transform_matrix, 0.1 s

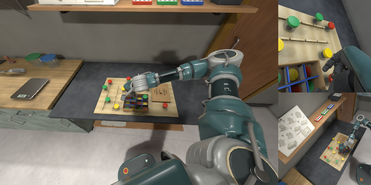R 505 -116 93, 6 -13 -99, 92 40 0, 24, tips 15 20 124, 15 73 126, 7 44 73, -10 41 64, -22 40 58. Base. Head -21 52. Camera 124 -31 609, 57 -22 -79, -36 -93 0
matrix: -0.394 0.917 0.055 0.505 0.908 0.398 -0.127 -0.116 -0.138 0.000 -0.990 0.093; gripper: 0.024; thumb: 0.015 0.020 0.124; index: 0.015 0.073 0.126; middle: 0.007 0.044 0.073; ring: -0.010 0.041 0.064; little: -0.022 0.040 0.058
base: 0.000 0.000 0.000
head: -0.367 0.906

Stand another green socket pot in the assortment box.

matrix: -0.390 0.921 0.023 0.521 0.919 0.390 -0.059 -0.068 -0.064 -0.002 -0.998 0.094; gripper: 0.023; thumb: 0.014 0.020 0.124; middle: 0.007 0.044 0.074; ring: -0.010 0.041 0.066; little: -0.022 0.039 0.059
